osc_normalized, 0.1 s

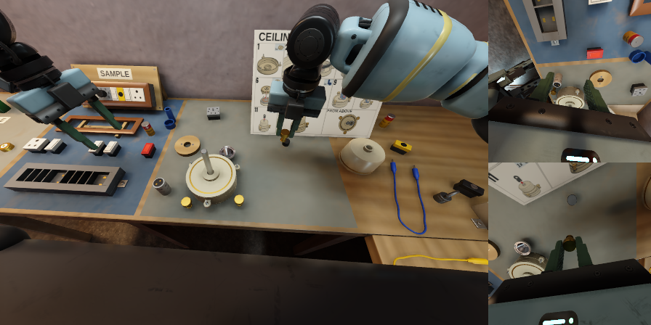R 521 -85 941, 1 0 -100, -14 -99 0, 23. L 448 347 976, -8 -23 -97, 95 -32 0, 58. Base. Camera 202 5 1250, 57 4 -82, 6 -100 0

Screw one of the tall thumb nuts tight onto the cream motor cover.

[-0.067, 0.085, 0.007, -0.003, -0.001, 0.213, 1.00, 0.000, 0.000, 0.000, 0.000, 0.000, 0.000, -0.06, 0.000, 0.000, 0.000]
